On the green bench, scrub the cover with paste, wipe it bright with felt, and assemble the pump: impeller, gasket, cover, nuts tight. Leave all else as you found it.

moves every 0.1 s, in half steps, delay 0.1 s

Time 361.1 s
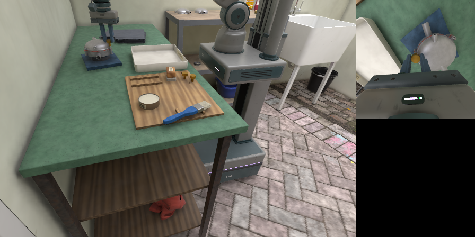C537 R423568487501600499401501516023e501470497

R503496500502628503500e510498456
R503496500502628503500
R503496500502626503500
R504496499502626503500
R504494499504628502500
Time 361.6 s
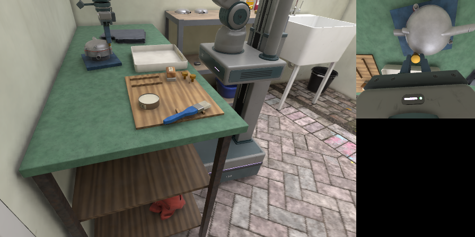C537 R423568487501600499471501596023e502470488

R504494499503628500500
R503494498501628502500
R503494498501626502500
R503494498501626502500e505512452
R504494495501628502500
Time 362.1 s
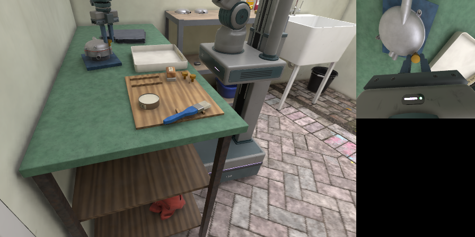C537 R423568488500600499574500568023e503472479

R504494495501628502500
R504492495500626503500
R504492495500626503500
R501492494500628503500
R501492494500628503500
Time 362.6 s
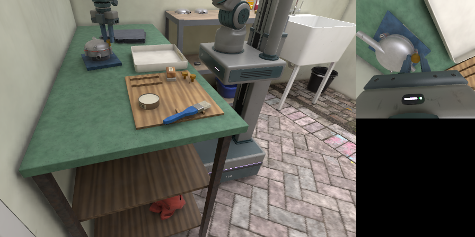C537 R423569488501600500593499463023e503477469

R501492494500616503500
R501492494500572503500
hold
hold
R502498499500500500500
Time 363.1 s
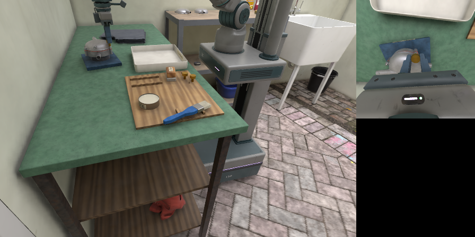C537 R424569488501600500541499409023e503480463

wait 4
R500500500
hold
hold
hold
R500500500500500500510
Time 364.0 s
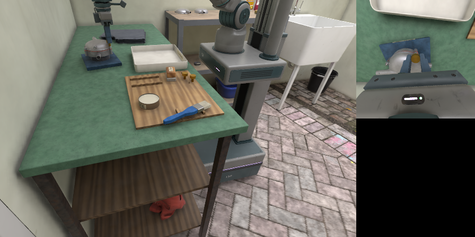C537 R424569488501600500541499409023e503481464

hold
hold
hold
R500498500501486502500
R500494497501442502500
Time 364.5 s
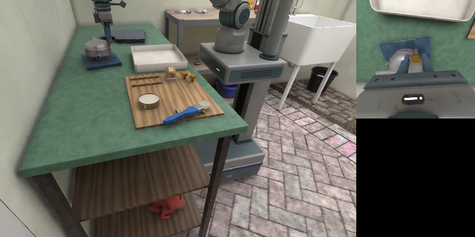C537 R424569488501600500542499409033e503481464

R502492496501400502500
R502496499500378500500
R500500500502374499500
R498500501502374499500
R500500500500374497500
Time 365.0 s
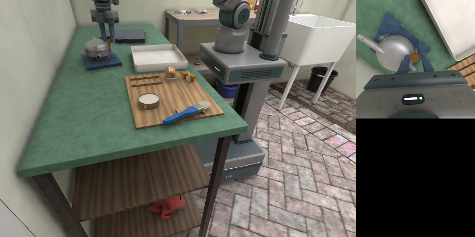C537 R424568487500600501598500479033e504476470

R501500502500374497500
R500500500499374498500
R500500500500376500500
R500500503502376499500e499490530
R501502502502374499500
